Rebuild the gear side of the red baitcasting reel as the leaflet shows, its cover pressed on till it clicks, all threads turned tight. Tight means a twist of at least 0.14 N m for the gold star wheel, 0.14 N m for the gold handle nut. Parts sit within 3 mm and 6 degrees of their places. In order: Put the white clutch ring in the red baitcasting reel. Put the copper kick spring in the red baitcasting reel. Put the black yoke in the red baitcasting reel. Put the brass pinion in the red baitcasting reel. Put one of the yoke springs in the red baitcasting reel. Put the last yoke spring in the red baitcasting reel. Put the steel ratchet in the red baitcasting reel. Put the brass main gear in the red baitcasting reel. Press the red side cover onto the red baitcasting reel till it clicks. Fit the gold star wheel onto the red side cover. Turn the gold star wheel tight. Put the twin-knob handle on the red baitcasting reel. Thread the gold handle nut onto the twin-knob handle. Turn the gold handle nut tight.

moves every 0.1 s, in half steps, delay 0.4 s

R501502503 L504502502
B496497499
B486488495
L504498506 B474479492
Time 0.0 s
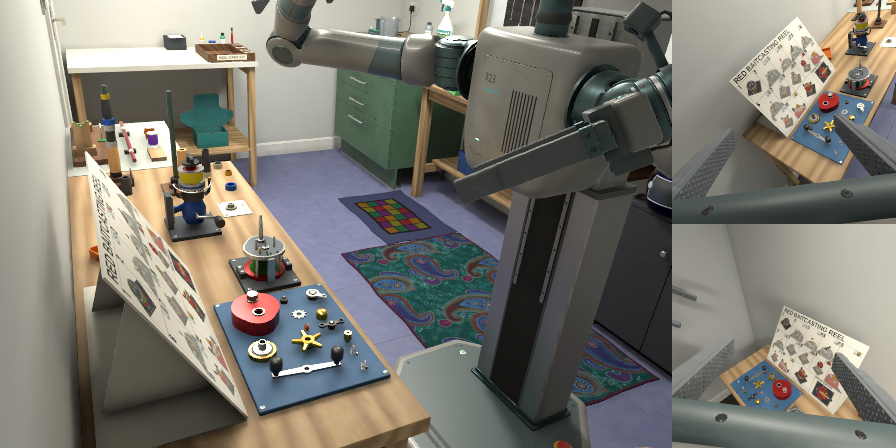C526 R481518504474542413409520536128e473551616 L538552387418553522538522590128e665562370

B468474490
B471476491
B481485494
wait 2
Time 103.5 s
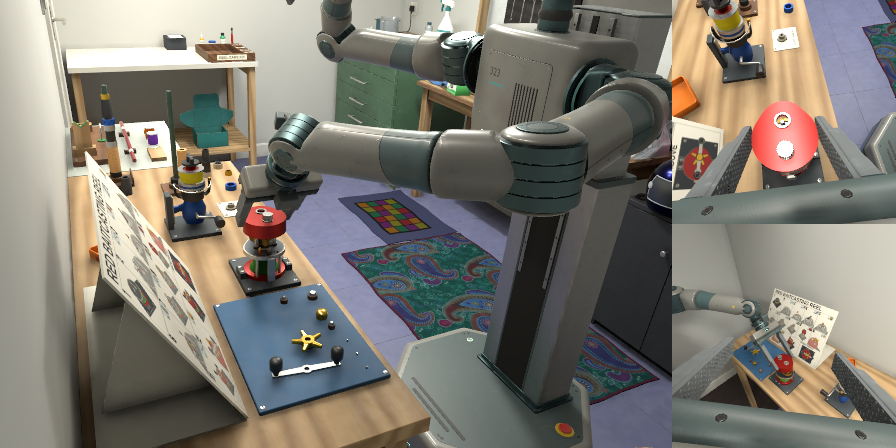C526 R491518557472542414410520539128e505556669 L470613484472575560591500542080e563553404

L503506499
L503512499
L503514499
L503514499
L503514499
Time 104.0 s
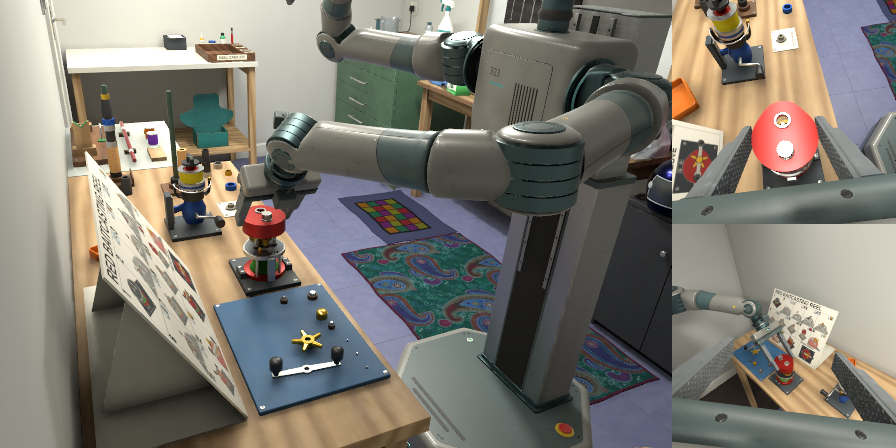C526 R491518557472542414410520539128e505556669 L470613485473575560591500541080e563553404

L503514499
L503514499
L502512501
L502514501
L502514501
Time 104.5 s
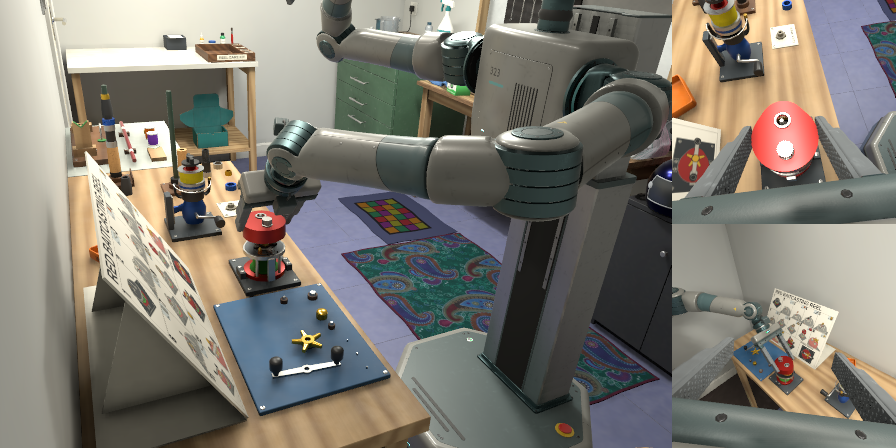C526 R491518557472542414410520539128e505556669 L470616484473575560591500541080e563555404

L503514499
L503514499
L503514499
L503514499
L503500499
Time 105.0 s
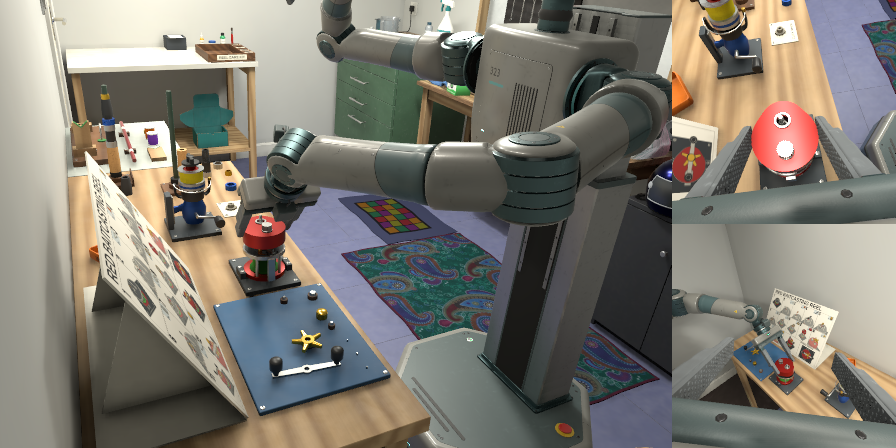C526 R491518557472542414410520539128e505556669 L470619485473575560591500541080e562557405

hold
hold
hold
hold
hold
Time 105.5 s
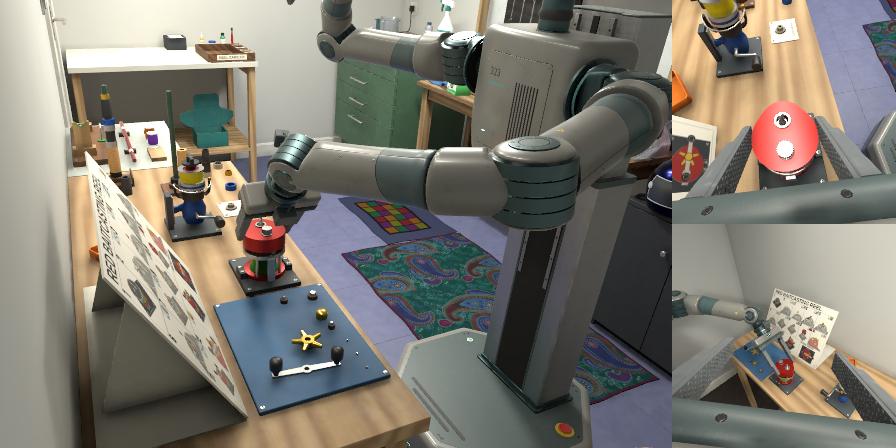C526 R491518557472542414410520539128e505556669 L470620484473575560591500541080e563558405

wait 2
L503498499
hold
L503498499500498500500
L502502501
L502506501
L503510499
L503510499
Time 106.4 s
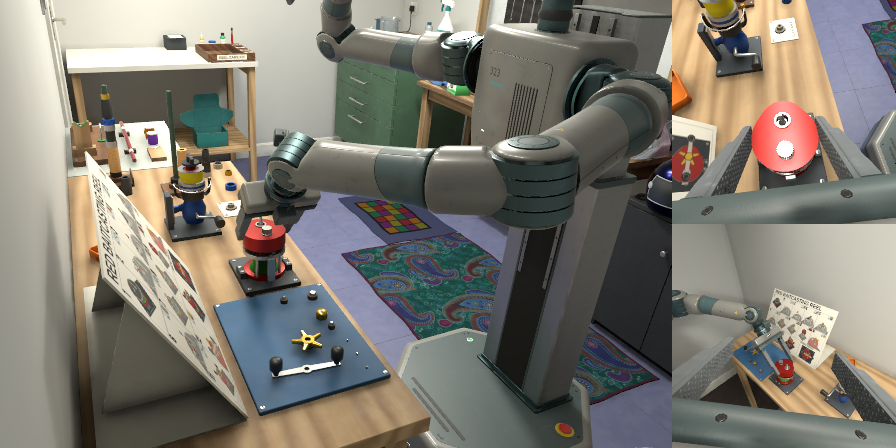C526 R491518557472542414410520539128e505556669 L470620484473575560591500541080e563558405

L503500499
hold
hold
hold
hold
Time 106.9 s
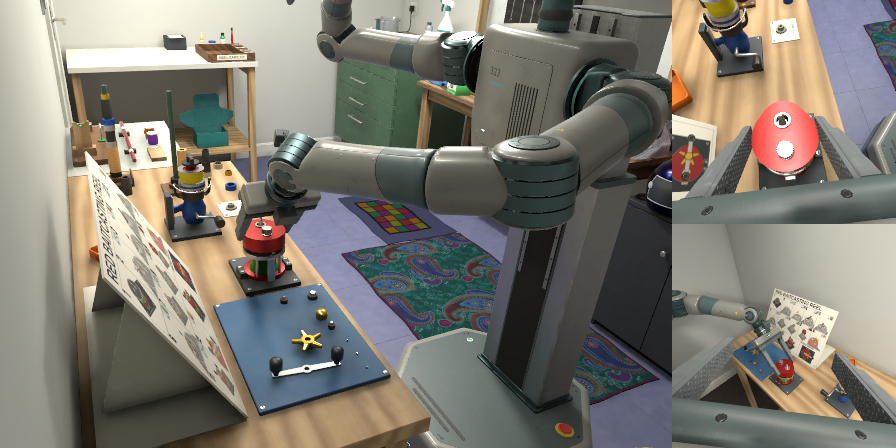C526 R491518557472542414410520539128e505556669 L469620485472575560591500542080e563558404

hold
hold
hold
hold
L503498499
hold
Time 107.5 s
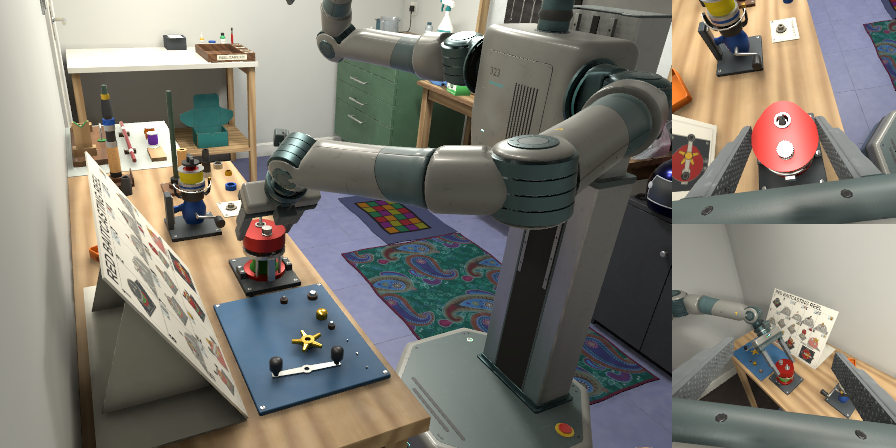C526 R491518557472542414410520539128e505556669 L469620485473576560591500542080e562558405

hold
L501502498
L501506498
L503510499
L502510501
L502510501
L503510499
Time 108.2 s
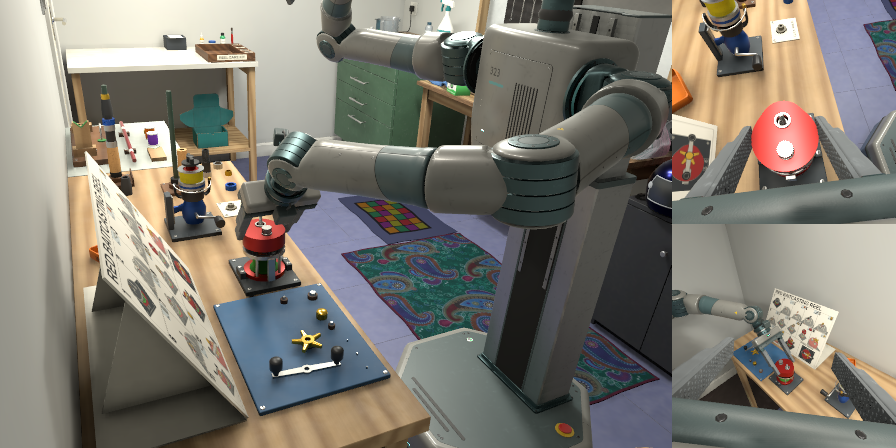C526 R491518557472542414410520539128e505556669 L469620484473576560591500542080e562558405

L502500501
hold
hold
hold
hold
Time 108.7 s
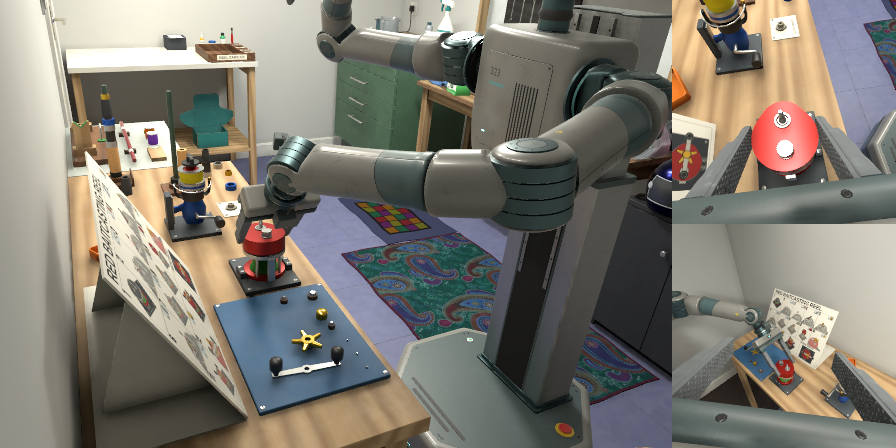C526 R491518557472542414410520539128e505556669 L469622484472575560591500542080e563559405

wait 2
L502498501
hold
L502498501500502500500
L504498502
L504502502500502500500
L504504502
L504506502
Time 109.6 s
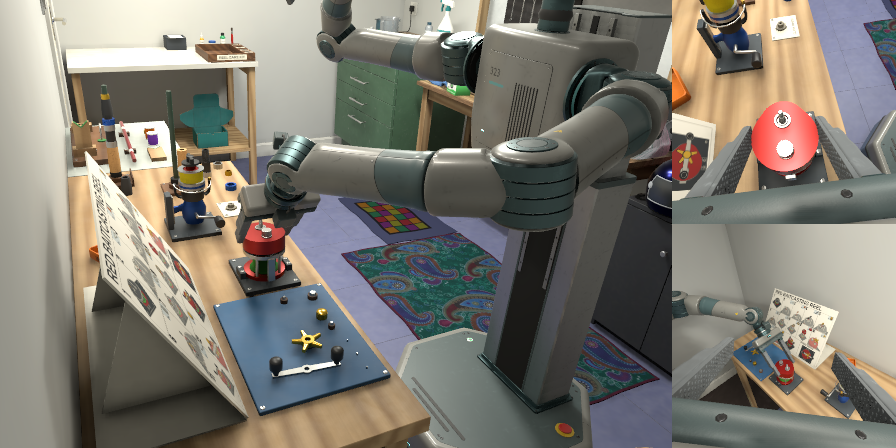C526 R491518557472542414410520539128e505556669 L469621484473576560591500542080e562559405

L504508502
hold
L504506502
L502500501
hold
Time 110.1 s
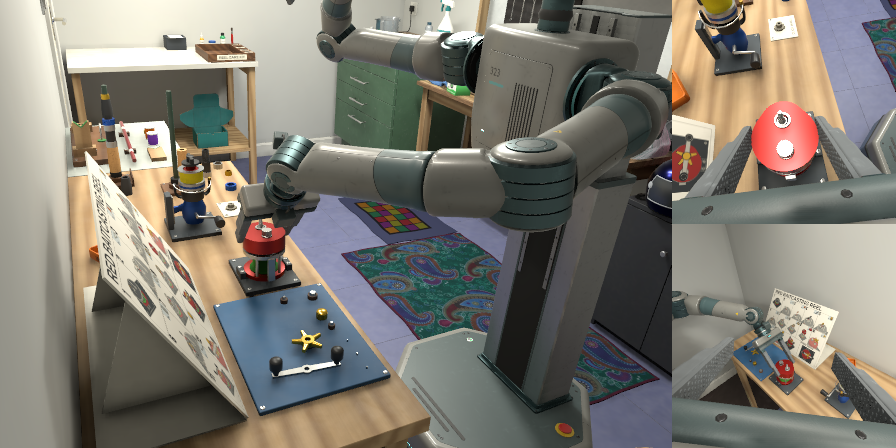C526 R491518557472542414410520539128e505556669 L469622484473576560591500541080e562559405

hold
hold
hold
hold
L504500502
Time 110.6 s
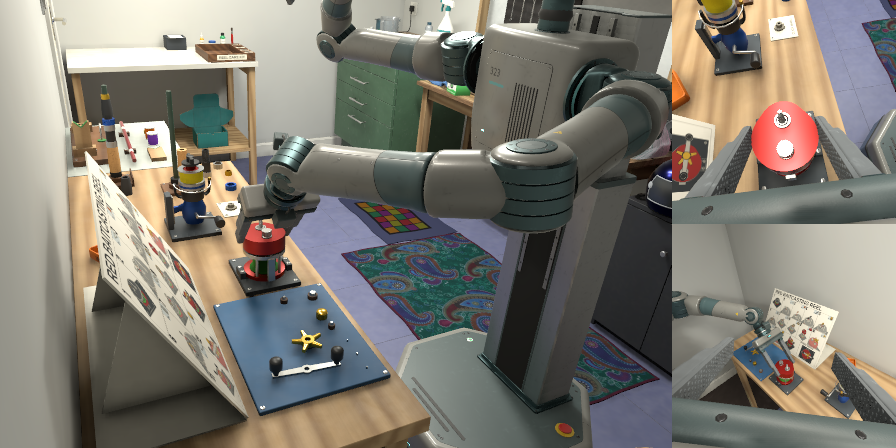C526 R491518557472542414410520539128e505556669 L469622484474576560591500541080e562559405

L504500500
L504504500
L504508500
L504512500
L504516500
L504520500
L504522500
L504528500
L504532500
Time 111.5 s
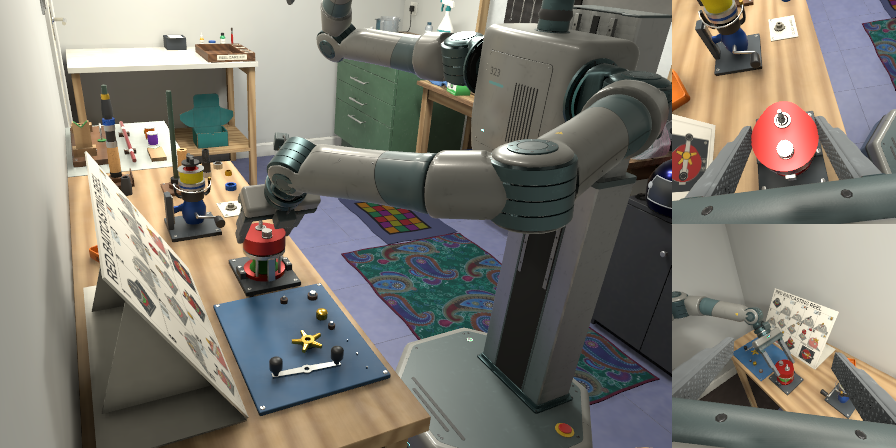C526 R491518557472542414410520539128e505556669 L470622484473575560591500541080e563560405

L504534500
L504538502
hold
hold
hold
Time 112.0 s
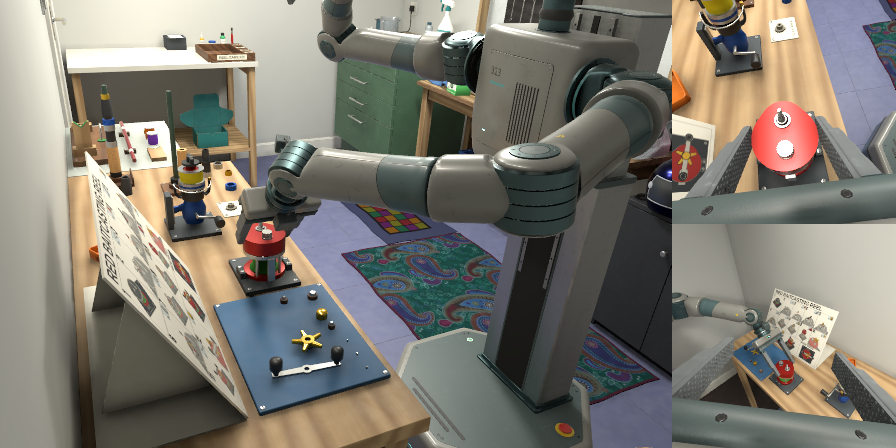C526 R491518557471542414410520539128e505556669 L470622484472574561591501541080e563561404

hold
hold
L504520502
L504512502
L504504502
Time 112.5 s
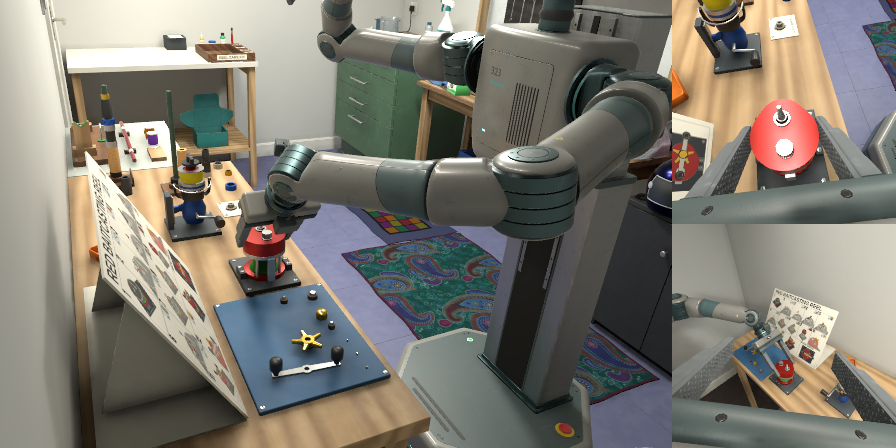C526 R491518557472542414410520539128e505556668 L470624484472574561591500541080e563562405

L504498502
L504496502
hold
hold
L504500500500500500500
hold
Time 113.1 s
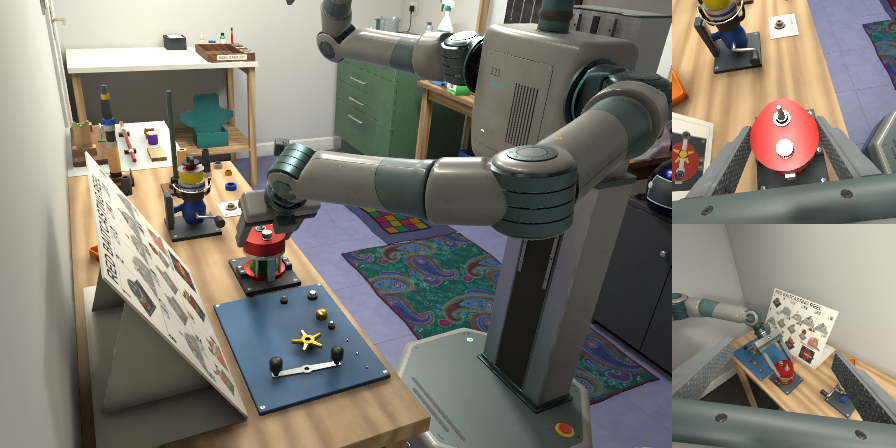C526 R491518557472542414410520539128e505556668 L470624484473575560591500541080e563561405

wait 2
L504500502500500500511
hold
L503500499
hold
L501494498
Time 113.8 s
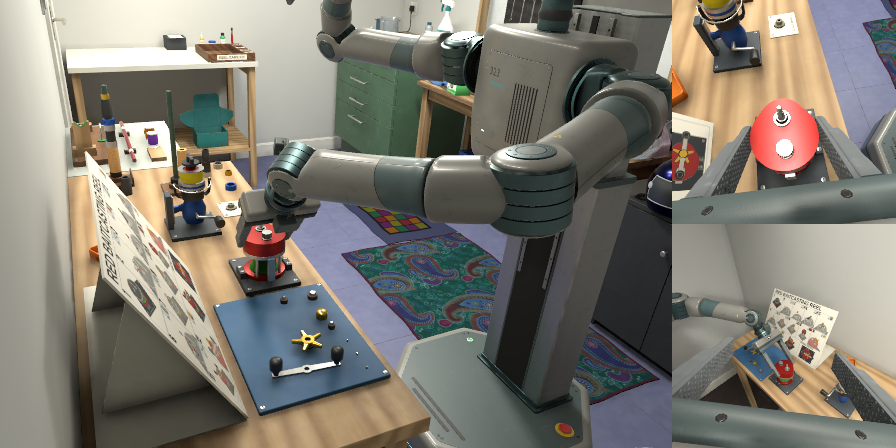C526 R491518557472542414410520539128e505556669 L470624484473575560591500541091e563561405

L503476499
L505458494498498499500
L514452476493488497500
L522458455486478493500
L527474438481470489500
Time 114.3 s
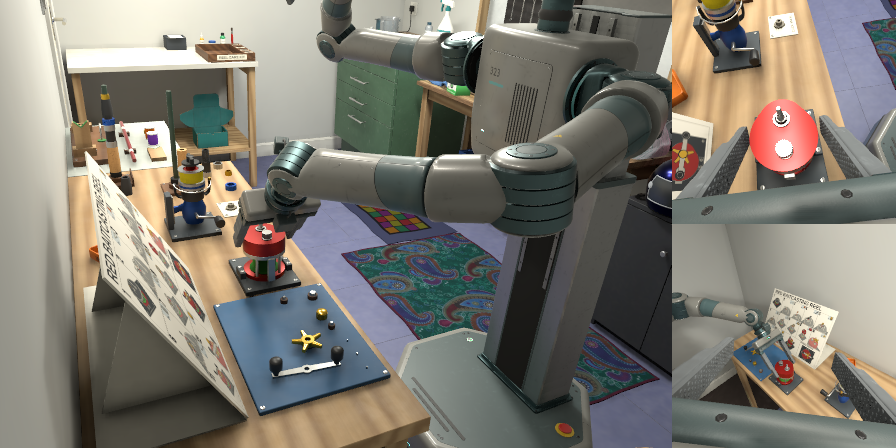C526 R491518557472542414410520539128e505556669 L470622484473575560591500541091e563560405

L532490429479468488477
L533502427478466485500
L534508425479466483500
L534510425480466482500e514444498
L534514425480466482500e511450501
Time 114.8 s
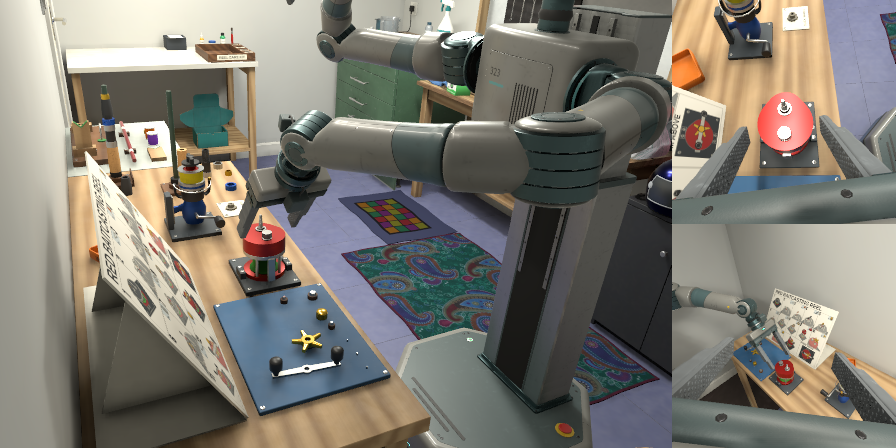C526 R491518557472542414410520539128e505556669 L474614475469583547583500555090e568547400

L532514424480464482500
L534518425483464481500
L534518425484464479500
L534522425484466477500
L534524425486466478500
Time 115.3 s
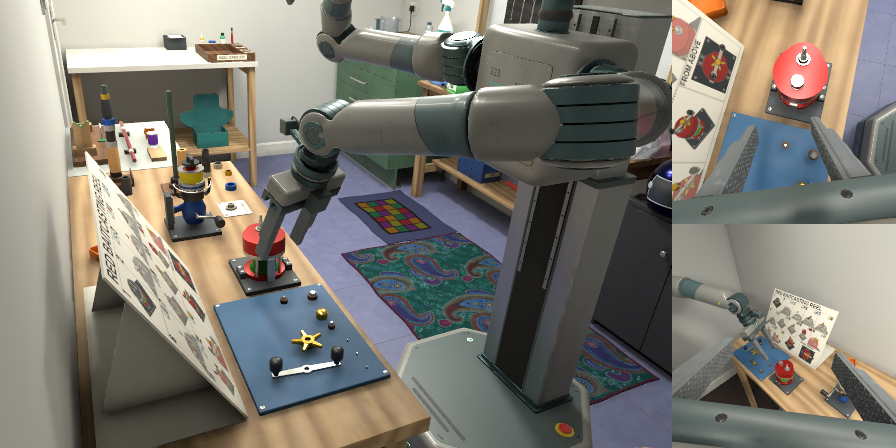C526 R491518557472542414410520539128e505556668 L481616458471592525565500576068e572535399

L534530425487466476500
L534534423489466477500e493498505
L534540425490466475500e487502509
L533550427492466476500
L530556437492470479500
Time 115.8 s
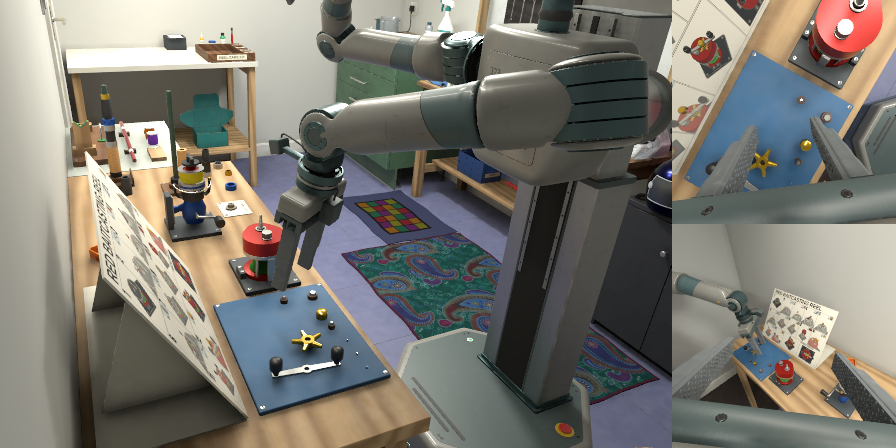C526 R491518557472542414410520539128e505556668 L488621441483598508542500591068e573532399

L522556455495480487500
L514546476497490492500
L506526492
hold
hold
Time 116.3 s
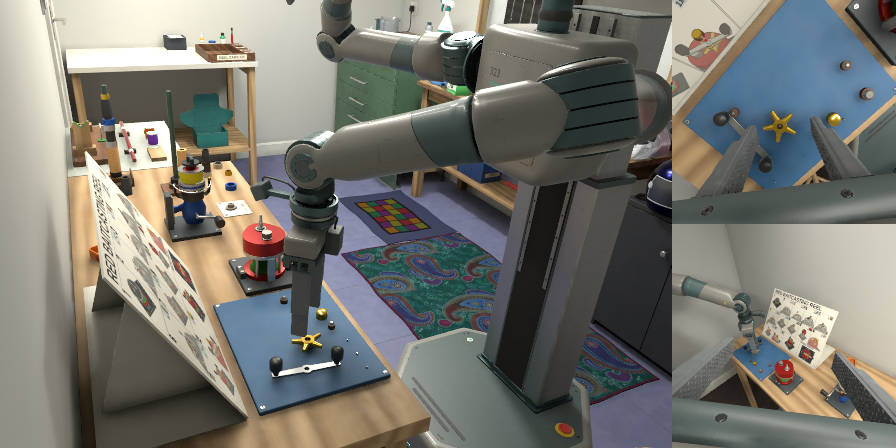C526 R491518557472542414410520539128e505556668 L494632426499600500520500598068e571535400

hold
hold
hold
hold
L500502500
hold
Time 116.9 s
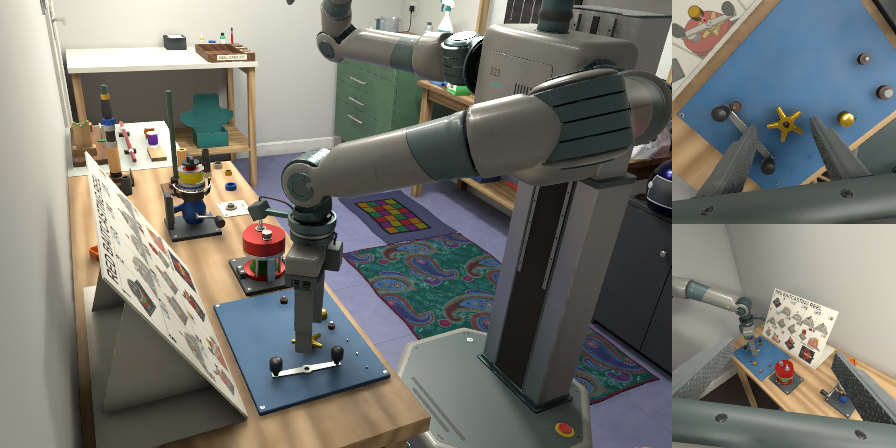C526 R491518557472542414410520539128e505556668 L495635425500600500518500598068e570537400

hold
L502500501
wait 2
L502506501500502500494
L501514503500504500500
L501522503500504500500
L502522501
L503516499
hold
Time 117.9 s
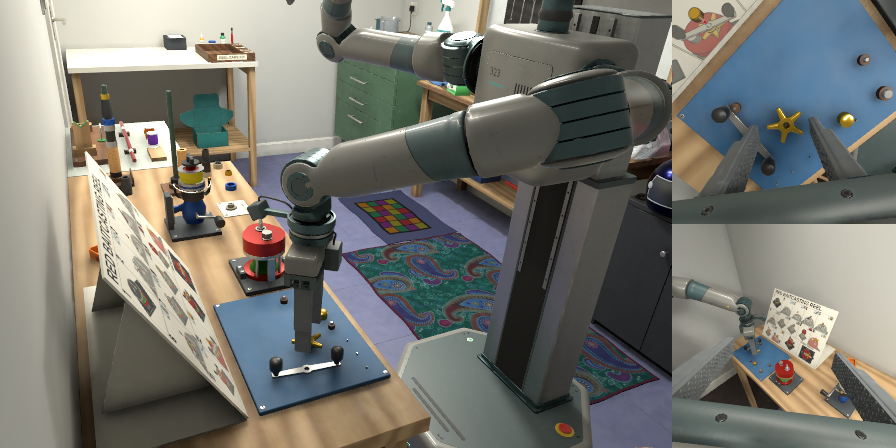C526 R491518557472542414410520539128e505556668 L495636425500600500519500598062e570537400

hold
L503502499500500500480
hold
hold
hold
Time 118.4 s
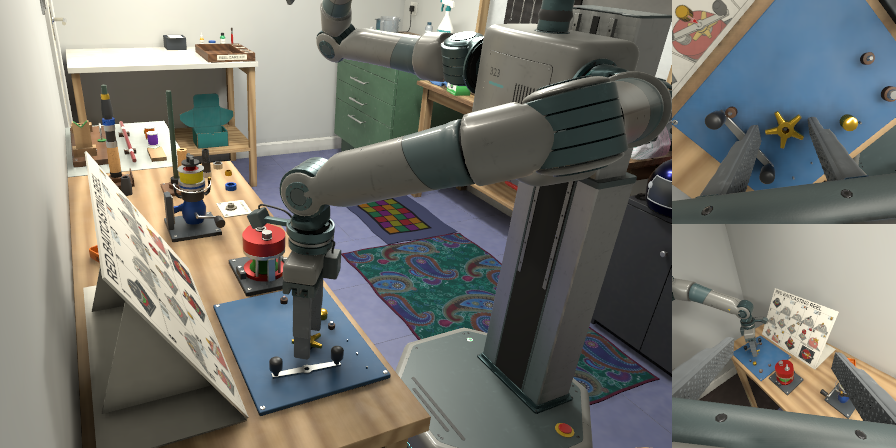C526 R491518557472542414410520539128e505556668 L495639426500600500520500598062e569539400

L502502501499500502494
hold
hold
hold
L502484501
L501464503
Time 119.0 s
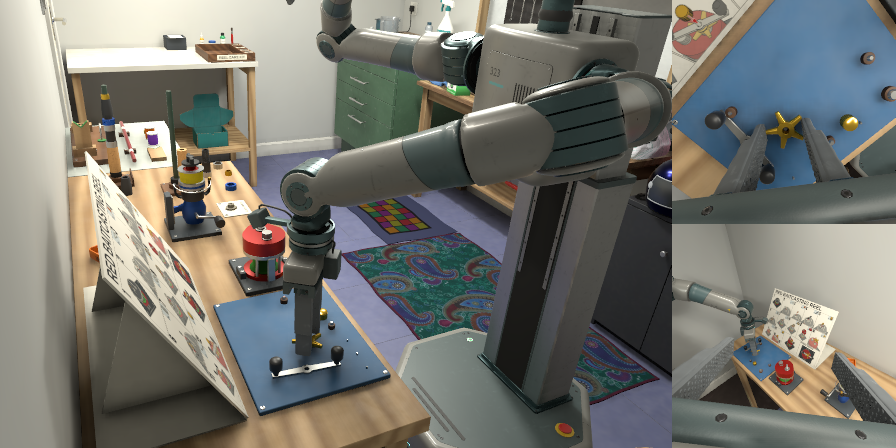C526 R491518557472542414410520539128e505556668 L495639426500600499520501598046e569539400

L497434512
L492416525e495448515
L482406547
L474412568501500498500
L467424584
L462438593
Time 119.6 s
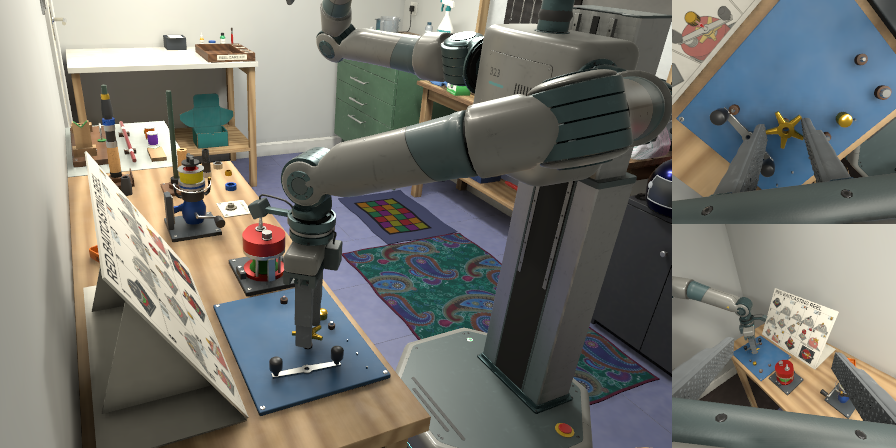C526 R491518557472542414410520539128e505556668 L494629427499600499520501598046e570534401

L459450600
L459462605
L460470607
L457478608e441486578
L456486610
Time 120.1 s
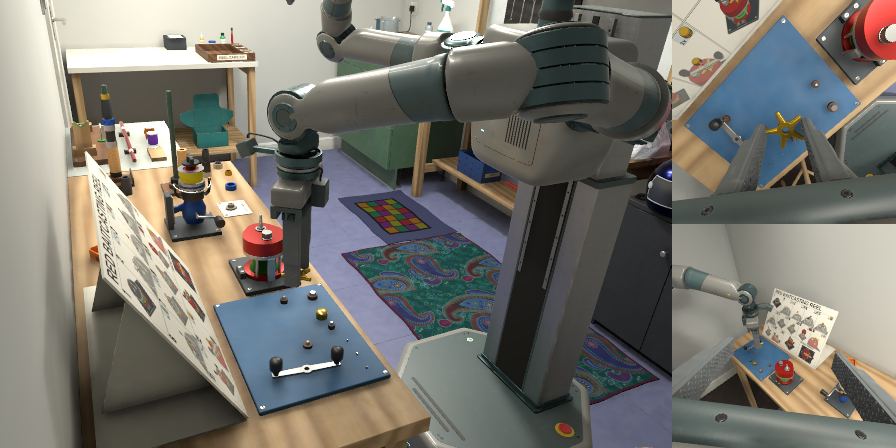C526 R491518557472542414410520539128e505556668 L487613443500600500520500598046e561524411

L456492610
L458498606
L462506597
L472516573501498503500
L481520549
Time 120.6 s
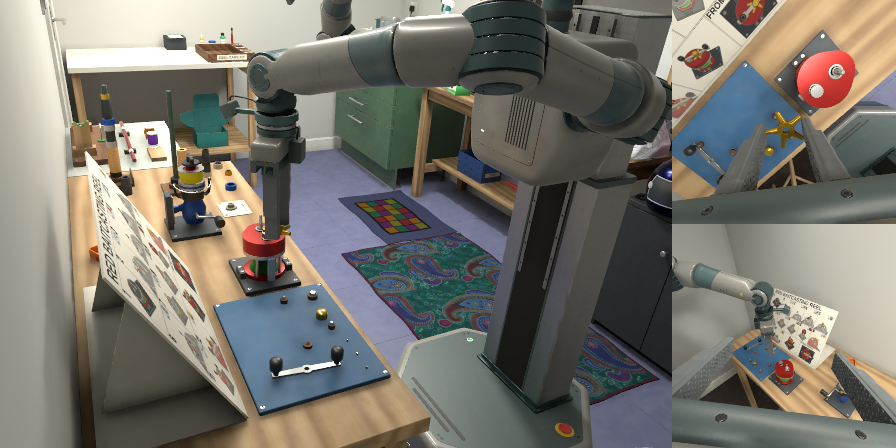C526 R491518557472542414410520539128e505556668 L477608468501600500520500598046e547522429

L491516523
hold
hold
hold
hold
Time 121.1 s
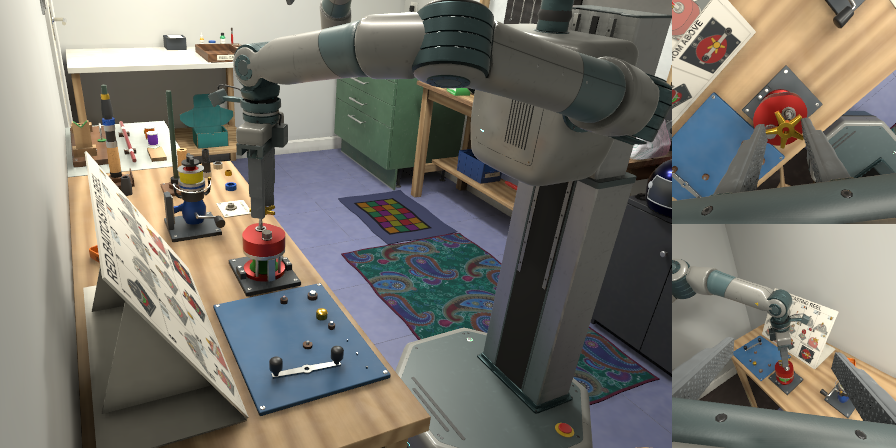C526 R491518557472542414410520539128e504556668 L469610485500600500519500598046e540525441

hold
L503500499
L501500498500498500500
L501502498
L503506499
L503510499
L503512499
